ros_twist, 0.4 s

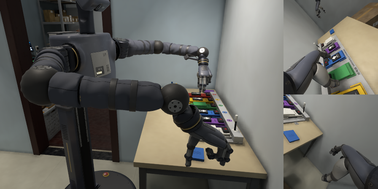R 671 -261 982, 0 -1 -100, 82 57 0, 79, tips 15 0 125, 24 93 126, 6 94 126, -10 40 66, -21 39 60. L 510 436 968, -1 0 -100, -40 92 0, 75, tips 15 -1 124, 24 -91 125, 6 -91 125, -10 -40 62, -22 -39 57. Base. Camera 730 -745 1346, -44 83 -34, 89 46 -1

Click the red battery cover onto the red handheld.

right_twist: {linear: {x: 0.000, y: 0.000, z: 0.000}, angular: {x: 0.00, y: 0.00, z: 0.00}}
right_gripper: {position: 0.080}
right_thumb: {thumb_x: 0.000, thumb_y: 0.000, thumb_z: 0.000}
right_index: {index_x: 0.000, index_y: 0.000, index_z: 0.000}
right_middle: {middle_x: 0.000, middle_y: 0.000, middle_z: 0.000}
right_ring: {ring_x: 0.000, ring_y: 0.000, ring_z: 0.000}
right_little: {little_x: 0.000, little_y: 0.000, little_z: 0.000}
left_twist: {linear: {x: -0.154, y: 0.092, z: 0.045}, angular: {x: 0.00, y: -0.02, z: 1.41}}
left_gripper: {position: 0.075}
left_thumb: {thumb_x: 0.000, thumb_y: -0.002, thumb_z: 0.000}
left_index: {index_x: 0.000, index_y: 0.000, index_z: 0.000}
left_middle: {middle_x: 0.000, middle_y: 0.000, middle_z: 0.000}
left_ring: {ring_x: 0.000, ring_y: -0.001, ring_z: 0.003}
left_little: {little_x: 0.000, little_y: -0.002, little_z: 0.003}
cmd_vel: {linear: {x: 0.000, y: 0.000}, angular: {z: 0.002}}
